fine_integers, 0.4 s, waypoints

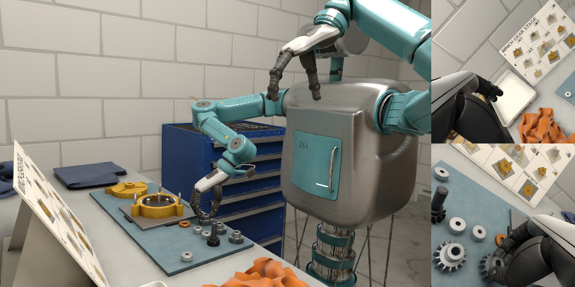R 471 -88 845, 0 0 -100, 96 -28 0, 14, tips 16 32 124, 21 62 125, 4 61 125. L 446 220 1212, 0 0 -100, -100 0 0, 96, tips 15 12 123, 21 -106 124, 4 -106 125. Base. Camera 903 709 1226, -49 -85 -18, -87 49 4
47061,-8840,84522,25082,18883,-2,1423,1565,3222,12414,2106,6199,12530,417,6092,12546,44622,21952,121227,22201,-22217,5,9600,1518,1200,12309,2118,-10567,12423,411,-10621,12529,0,0,0

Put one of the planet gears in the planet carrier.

47150,-8925,91105,24035,20203,19,36,1628,4566,11989,2090,5314,12244,457,5592,12348,44583,21946,121250,22201,-22218,7,9600,1518,1200,12309,2118,-10567,12423,410,-10621,12529,-6,-7,0
